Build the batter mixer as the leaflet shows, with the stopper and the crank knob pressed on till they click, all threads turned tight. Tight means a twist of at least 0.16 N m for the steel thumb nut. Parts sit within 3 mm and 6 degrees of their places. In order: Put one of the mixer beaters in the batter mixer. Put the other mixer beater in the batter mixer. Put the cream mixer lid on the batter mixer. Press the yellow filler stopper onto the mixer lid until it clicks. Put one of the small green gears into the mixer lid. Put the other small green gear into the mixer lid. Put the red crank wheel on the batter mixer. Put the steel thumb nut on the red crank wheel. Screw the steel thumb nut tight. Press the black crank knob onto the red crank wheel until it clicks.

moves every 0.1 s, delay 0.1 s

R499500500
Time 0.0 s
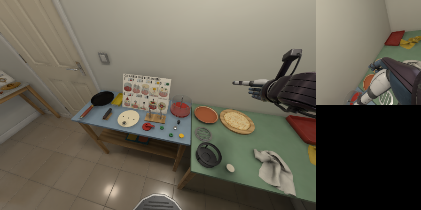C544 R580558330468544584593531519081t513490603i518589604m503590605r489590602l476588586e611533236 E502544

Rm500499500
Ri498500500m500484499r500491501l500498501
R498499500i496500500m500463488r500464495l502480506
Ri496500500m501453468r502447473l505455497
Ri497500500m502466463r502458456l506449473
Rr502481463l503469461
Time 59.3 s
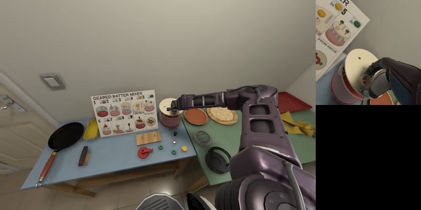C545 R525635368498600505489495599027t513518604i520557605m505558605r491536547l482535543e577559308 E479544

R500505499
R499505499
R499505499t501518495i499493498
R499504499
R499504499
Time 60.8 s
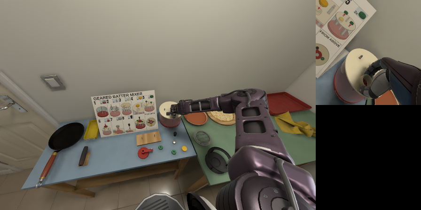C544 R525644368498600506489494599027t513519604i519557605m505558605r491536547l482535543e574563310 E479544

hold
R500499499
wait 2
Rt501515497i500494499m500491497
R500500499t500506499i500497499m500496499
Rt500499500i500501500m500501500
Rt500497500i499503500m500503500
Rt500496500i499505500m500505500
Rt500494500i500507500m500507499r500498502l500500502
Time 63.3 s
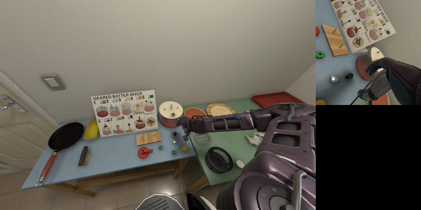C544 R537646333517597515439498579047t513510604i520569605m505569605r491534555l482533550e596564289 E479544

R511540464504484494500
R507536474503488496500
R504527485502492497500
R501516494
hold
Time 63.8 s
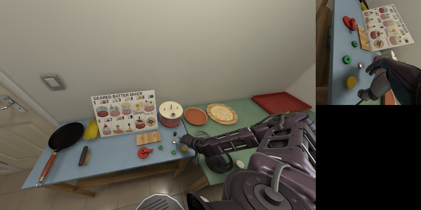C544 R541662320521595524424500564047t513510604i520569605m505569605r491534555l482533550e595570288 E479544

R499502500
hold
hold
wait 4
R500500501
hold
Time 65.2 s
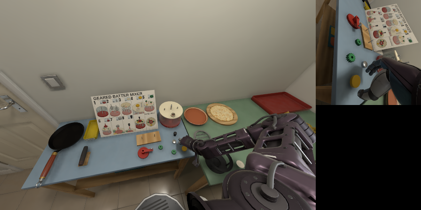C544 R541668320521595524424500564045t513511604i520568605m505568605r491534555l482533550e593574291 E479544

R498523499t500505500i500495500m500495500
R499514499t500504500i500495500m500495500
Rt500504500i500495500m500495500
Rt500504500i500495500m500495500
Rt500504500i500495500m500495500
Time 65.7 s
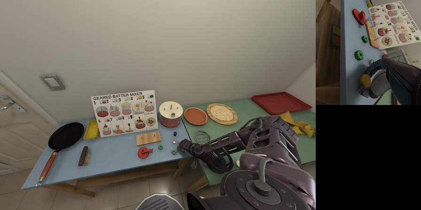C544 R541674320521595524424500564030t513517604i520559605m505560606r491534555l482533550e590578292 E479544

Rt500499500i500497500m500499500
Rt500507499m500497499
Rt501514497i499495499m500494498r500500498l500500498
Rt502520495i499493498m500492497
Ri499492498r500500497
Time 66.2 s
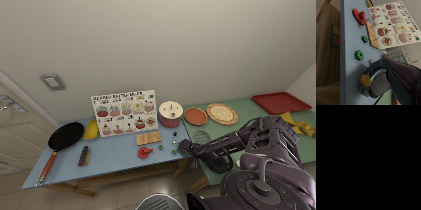C544 R541674320521595524424500564027t513519604i520558606m505559606r492533554l482533548e590578292 E479544

R499494500500499500500t502519495i499490497m500490496l501500498
R499483500r500500498
R497469505500497500500r500500498l501500498
R495458513500495500500
R492453523500492501500r500500498l500500498
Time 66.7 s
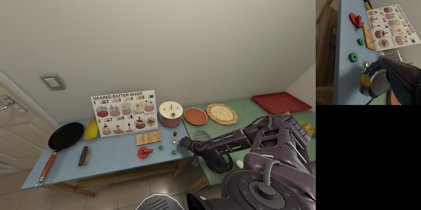C544 R540663322520595525421500561027t513519604i521557605m506558605r492533551l483533546e594571289 E479544

R489455531499490501500
R487460537499488500500i498491498r500501498l500500498
R485464542499488500500e496485508
R484467545499487500500e491487514
R483470546499487501500e485484521
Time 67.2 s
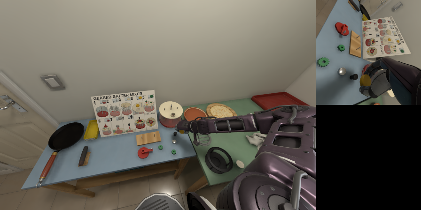C544 R534645341514595526411501545027t513519604i520557605m506558605r492534549l482533544e594562291 E479544

R483474544500487501500r500501499l500501500
R486479540500488500500e477482526
R488483537500490499500e479492521
R488489534500490500500
R488494532499489501500
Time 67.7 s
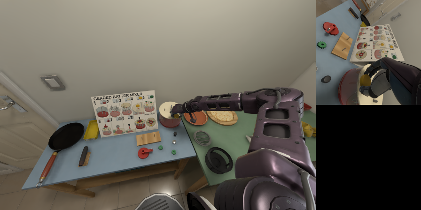C545 R528635359509596528404501528027t513519604i520557605m506558605r492535548l482534544e586556301 E479544

R490501524499490501500
R493508512500494501500
R497509503501497500500
hold
hold
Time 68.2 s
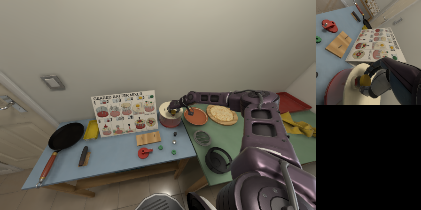C545 R525637368505596528401500517027t513519604i520557605m506558605r492535548l482534544e579563306 E479544

R499499498
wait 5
R499499498
hold
hold
hold
R500500499499500499500t503527491i498487496m499487496r500501499l500501499
R500502498498500497500t504528490i498486495m499486495
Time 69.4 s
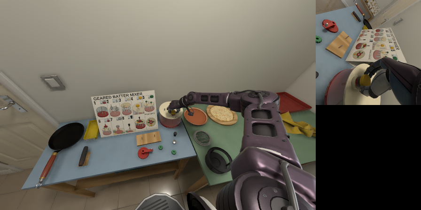C545 R525637368505596528401500517027t513519604i520557605m506558605r492535548l482534543e579563306 E479544

R499504498498501497500t504529490i498485495
R498505499
R499506499500500499500t502529490
R499505499
R499505498
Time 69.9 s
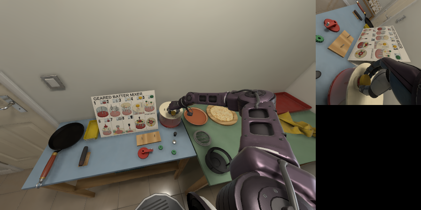C545 R525639368508596526402503518026t514519604i521557605m505558605r492536547l482535543e578563307 E479544

R499505498
R500505499
R499505500
R499506500
R499508500
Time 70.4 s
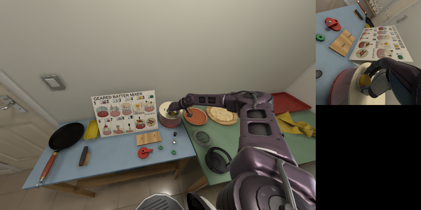C544 R525641368508596527402503517026t514519605i521557605m505557605r492536547l482535543e577564308 E479544

R500510500
R500512499
R500514500
R500515500
R500516500
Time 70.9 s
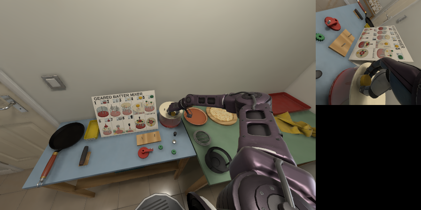C544 R525642369507596527402503518026t513518604i520556605m505556604r492536547l482535543e577566309 E479544

R500518500
R499502503500500500500
R500500501499500499500
hold
hold
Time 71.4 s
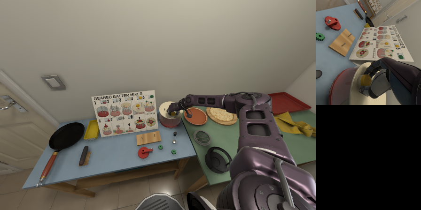C544 R525642368508596527402503518026t513518604i521556605m505556604r492536547l482535543e577565308 E479544

hold
hold
R500503500499500500500t502526492i498489497m500488496
Rt500511498i499495499m500495499
Rt500499500i500501500m500501500
Rt500497500i500503500m500503500
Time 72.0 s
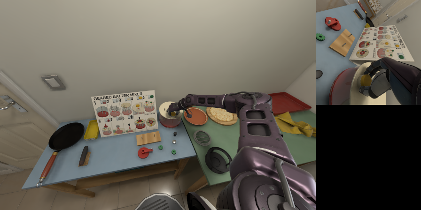C544 R525642368508596526402503518027t513517605i521556605m505557605r492536547l482535543e577565308 E479544

Rt500496500i500505500m500504500
Rt500493499i499509500m500509500r500500502l500499503
Rt500496500i499509500r500499503
Ri499505500m500504500r500498506l500499505
R499494498t500501500
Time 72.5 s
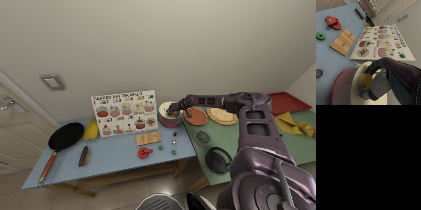C545 R525643367508596526402503518044t513511604i520567605m505567605r492535550l482534545e577566307 E479544

R499485499r500500503
R497480494t500505500i500498500r500500503l501499502
R492483484499500501500t501514499i499494500m500495500r500500501l501499501
R486492471t500505500i500498500m500498500r500500501l500500501
R480502460498500501500t501514497i499492499m500492499r500500499l500500499
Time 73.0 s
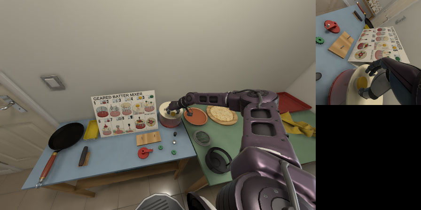C545 R523637364507596525402503518032t513519604i520564605m505564605r492534555l482533549e580560306 E479544

R477510453t499494500i500501500m500501500r500500501l500500501e506501495
R476515452498499501500e507509494
R476518453498500502500
R477522454t500496501
R477526455499500501500
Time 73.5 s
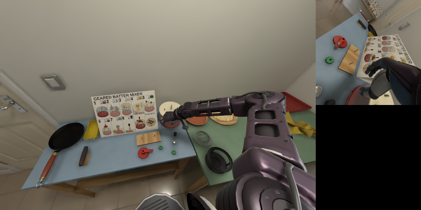C545 R512643342506597523402502517037t512515604i520564605m505564605r492534555l482533550e582565304 E479544

R479530457499500501500
R481532463499500502500
R485534471499500502500
R490531481
R495523490
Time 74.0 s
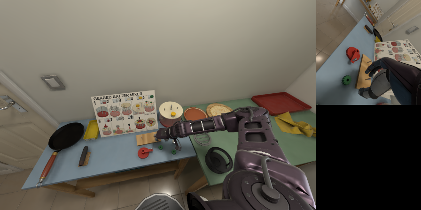C545 R503659324504598521401500517038t512514605i520564605m505564605r492534556l482533550e579581301 E479544

R498513496
R499506498
hold
hold
hold
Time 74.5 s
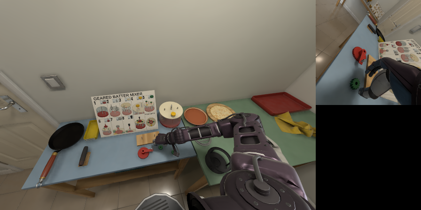C545 R502664322503598521401500517038t512514605i520564605m505564605r492534556l482533550e578584301 E479544

hold
hold
hold
R499500500
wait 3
R500508500499500500500
R500517500
R500521500
R499519500t500506500i500496500m500496501
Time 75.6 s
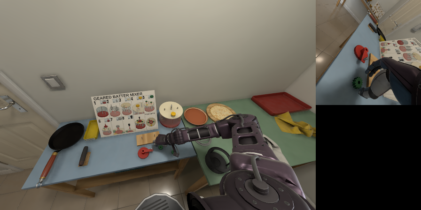C545 R502668323503598520401500517038t512514605i520564605m505564605r492534556l482533550e577585301 E479544

R500517500
R499514499t500506500i500495500m500496500
R500508499t500505500i500496500m500495500
R500503499t500505500i500496500m500495500
Rt500505500i500496500m500495500
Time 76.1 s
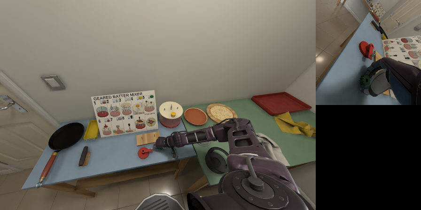C545 R503675323503598520401500517023t513522605i520558605m505558606r492534556l482533550e575590300 E479544

R499500499t500500499i500495500m501499500
Rt500503499i500499500m500498499
Rt501510497i500497499m500496498r500500499l500500499
Rt501516496i499495499m500493498r500500497l501500498
Rt502516495i499494498m500493497
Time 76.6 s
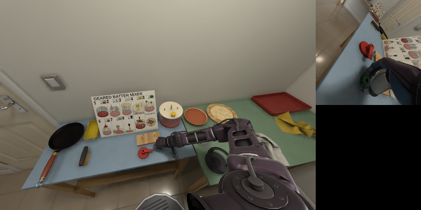C545 R503675323503598520401500517020t513524604i520556605m505556605r492534554l482533549e575591300 E479544

Rt501515496i499493498l501500498
R499494500m500492497r500500498l500500498
R500482501r500500498l500500498
R503468506500502500500r500500498l500500498
R507458513500505500500
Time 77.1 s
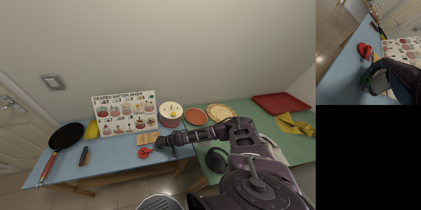C545 R503671323503598520402500517020t513524604i520556605m505556605r492534551l483533546e576589300 E479544

R511454523500507499500r499500498l500500498
R515455530500508499500
R518458535499509500500r500500498l500501498e509464504
R519462538499509500500
R520465541500509500500
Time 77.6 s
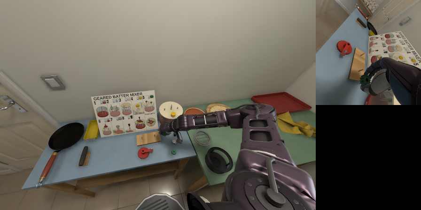C545 R510649337506598519405500530020t513524604i520556605m505556605r492534549l482533544e582573302 E479544

R521468542500509500500r500501499l500501499
R522469544500510500500
R523472545500510500500
R523475546500510500500
R524478547500511500500t502514496r499501499l500501500
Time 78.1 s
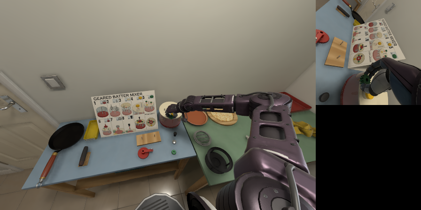C545 R523633361509598517412500547020t513524604i520556605m505556605r492535547l482535543e583561303 E479544

R524483548500511500500
R524490548500512500500
R522501543500511500500
R516514532500509500500
R510521519500506499500
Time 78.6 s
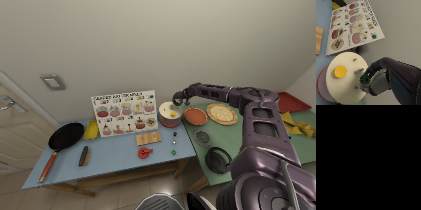C545 R534630381511598514421500561020t514524604i520556605m505556605r491535547l482535543e578562307 E479544

R504521508
R501514501
R499507499501501500500
R499501499
hold
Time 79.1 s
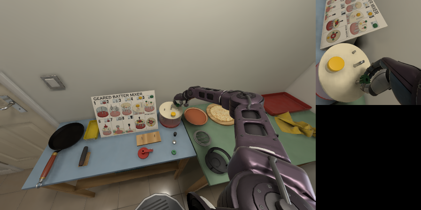C545 R536637385512598514424500564020t514524604i520556605m505556605r491535547l482535543e573567310 E479544

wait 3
R499499498
R499499497
hold
hold
Rt500514496m499493498r500501500
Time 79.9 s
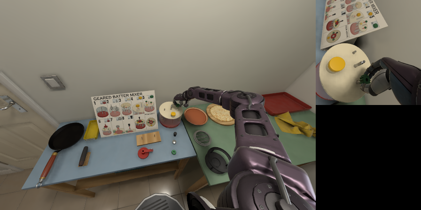C545 R535637385512598514424500564020t514524604i520556605m505556605r491535547l482535543e573567309 E479544

hold
hold
hold
R500502498501500501500
R501504498501500502500
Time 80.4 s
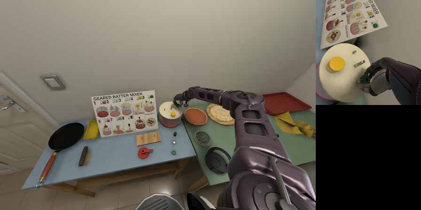C545 R536638385512598515424500564020t513524604i520556605m504556605r491536547l482536543e573567309 E479544

R500506498
R499506498500500501500
R499505498
R499505499
R499505499
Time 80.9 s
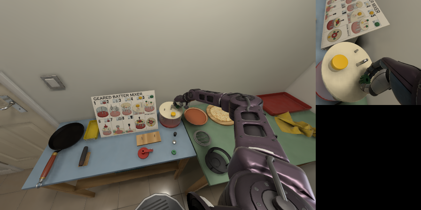C545 R536641385510598515423498564020t513524604i520556605m504556605r491536547l482536543e573569309 E479544

R499505499
R499505498
R499505499
R499505499
R499505499e497501501
